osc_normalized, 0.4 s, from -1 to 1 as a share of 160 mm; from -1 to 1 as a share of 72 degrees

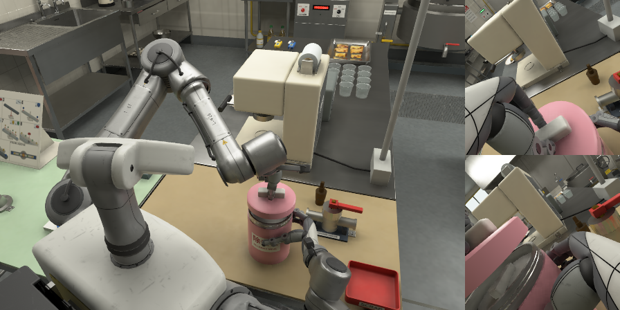R 484 -36 112, 1 97 -26, 100 -1 0, 104, tips 7 -26 126, 25 103 136, 6 102 136, -11 101 132. L 475 -15 230, 1 0 -100, -87 -50 -1, 7, tips 16 -34 134, 17 -65 136, 7 -49 68, -11 -47 60. Base. Camera -130 -356 854, 64 49 -59, 59 -81 -4

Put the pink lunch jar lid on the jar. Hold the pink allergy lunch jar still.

[0.000, 0.000, 0.000, 0.000, 0.000, 0.000, -0.90, 0.000, 0.000, 0.000, 0.000, 0.000, 0.000, 0.000, 0.000, 0.000, 0.000, 0.000, 0.000, -0.021, 0.003, -0.110, 0.004, -0.009, 0.000, 1.00, 0.000, 0.000, 0.000, 0.000, 0.000, 0.000, 0.000, 0.000, 0.000, 0.000, 0.000, 0.000, 0.000, 0.000, 0.000]
